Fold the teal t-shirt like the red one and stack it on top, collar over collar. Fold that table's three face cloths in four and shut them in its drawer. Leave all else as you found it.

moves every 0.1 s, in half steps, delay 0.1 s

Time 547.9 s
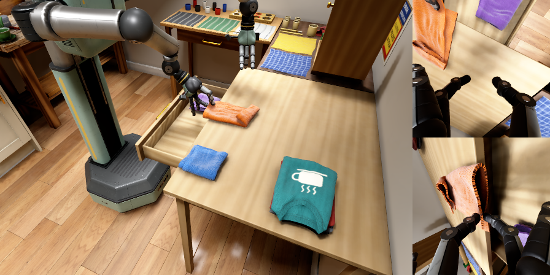C544 R510667483573564475442576529002t500490647i523603629m500509648r477600631e450569446 L551638521503598480506520598040t500530645i523399631m500472647r477398629e495547586

Rt500526484i500494505m500462475r500495504
Ri500494505r500494505
Ri500494505r500495503
R498494501i500494505r500497502
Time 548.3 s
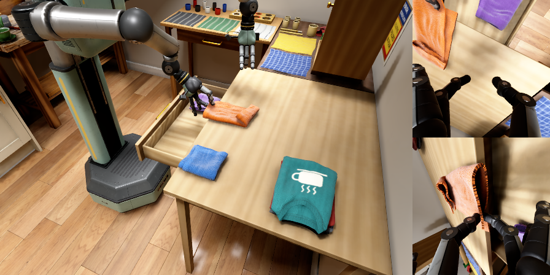C544 R510667483573564475442576529000t500491646i523597634m500509648r477593637e450569446 L551638521503598480506520598040t500530645i523399631m500472647r477398629e495547586

R499488503i500493505r500498502
R501486506r500494503
R502486510r500496502e501488513
R506486513i500497502r500499501e501492513
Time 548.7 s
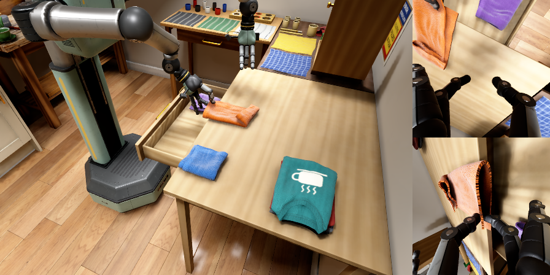C544 R510665484573564476442576529000t500491646i523589640m500509648r477587641e450568447 L551638521503598480506520598040t500530645i523399631m500472647r477398629e495547586

R508490514i500497502e503500512
R509494516i500497502
R509496516
R508496514
